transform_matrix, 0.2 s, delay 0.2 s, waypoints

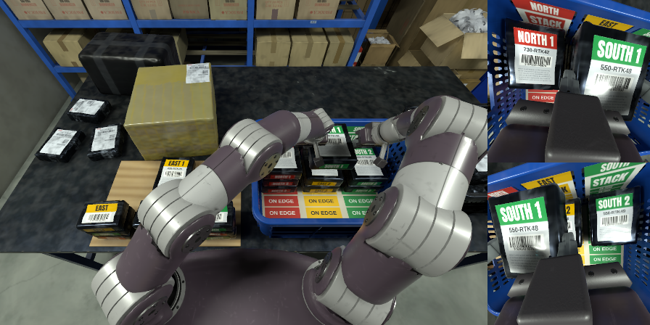R 523 -392 278, 43 16 -89, 7 -99 -14, 0. L 528 -224 274, 43 -15 -89, -7 -99 13, 0. Base. Head 0 55. Camera 15 -1 898, 57 0 -82, 0 -100 0
right matrix: 0.899 0.071 0.433 0.523 0.003 -0.988 0.157 -0.392 0.439 -0.139 -0.888 0.278; gripper: 0.000
left matrix: 0.902 -0.068 0.427 0.528 -0.006 -0.989 -0.146 -0.224 0.432 0.130 -0.893 0.274; gripper: 0.000
base: 0.000 0.000 0.000
head: 0.002 0.963

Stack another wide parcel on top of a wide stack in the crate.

right matrix: 0.904 0.078 0.421 0.522 0.001 -0.984 0.180 -0.387 0.428 -0.162 -0.889 0.276
left matrix: 0.899 -0.080 0.430 0.528 -0.005 -0.985 -0.172 -0.232 0.437 0.153 -0.886 0.278
base: 0.000 -0.013 0.000
